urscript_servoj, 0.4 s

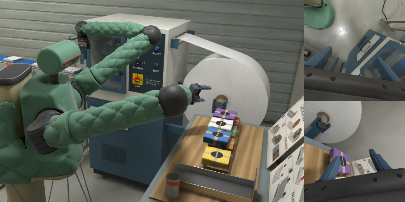R joints 115 15 -111 108 15 -53 -142, 815 232 226, 84 52 -15, 30 -22 93, 75. L joints 123 12 56 132 50 86 28, 80 650 282, 0 0 -100, 0 100 0, 110. Torso joints 519. Base. Camera 452 -1373 837, 4 92 -38, 100 -3 4
servoj([2.0035, 0.2617, -1.9321, 1.8900, 0.2690, -0.9314, -2.4718]) # right
rq_move(82) # right
servoj([2.1440, 0.2141, 0.9860, 2.3003, 0.8767, 1.4967, 0.4858]) # left
rq_move(0) # left
set_torso([0.519])
set_base([0.000, 0.000, 0.0000])

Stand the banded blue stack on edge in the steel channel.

servoj([2.0171, 0.2357, -1.9598, 1.9523, 0.4764, -1.2863, -2.4777]) # right
set_base([0.000, 0.000, 0.0004])
